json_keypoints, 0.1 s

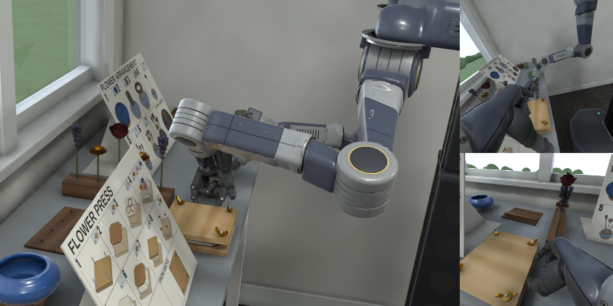R 461 67 45, -8 55 -83, 99 14 0, 23, tips 15 20 124, 15 73 125, 6 44 74, -10 40 66, -22 39 60. L 356 280 225, -29 -31 -91, -37 91 -19, 72, tips 15 12 123, 15 -106 124, 7 -44 74, -10 -40 66, -22 -39 60. Base. Camera 73 1392 730, 23 -90 -37, -96 -28 9
{"right": {"points": [470.1, 1.6, 144.9, 439.5, 64.2, 44.9, 482.4, 70.3, 45.0], "thumb": [15.0, 20.1, 124.4], "index": [15.3, 73.3, 125.5], "middle": [6.4, 43.6, 74.0], "ring": [-9.8, 40.4, 66.1], "little": [-21.6, 38.8, 59.6]}, "left": {"points": [390.0, 317.2, 333.9, 338.5, 321.8, 216.4, 372.8, 238.7, 233.7], "thumb": [14.8, 11.8, 122.8], "index": [15.1, -105.8, 123.6], "middle": [6.6, -43.6, 74.4], "ring": [-10.0, -40.4, 66.0], "little": [-21.7, -39.5, 59.7]}, "base": [0.0, 0.0, 0.000]}

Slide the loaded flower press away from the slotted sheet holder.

{"right": {"points": [469.4, 3.4, 144.4, 438.2, 66.1, 44.6, 481.4, 72.4, 44.6], "thumb": [18.3, 19.4, 123.6], "index": [15.5, 73.4, 124.5], "middle": [6.4, 43.6, 73.7], "ring": [-9.8, 40.5, 66.3], "little": [-21.2, 38.8, 59.2]}, "left": {"points": [390.0, 317.5, 333.8, 338.5, 322.2, 216.2, 372.8, 239.0, 233.6], "thumb": [14.8, 12.0, 122.7], "index": [15.1, -106.0, 123.9], "middle": [6.6, -43.7, 74.1], "ring": [-10.0, -40.4, 65.7], "little": [-21.5, -39.5, 59.8]}}
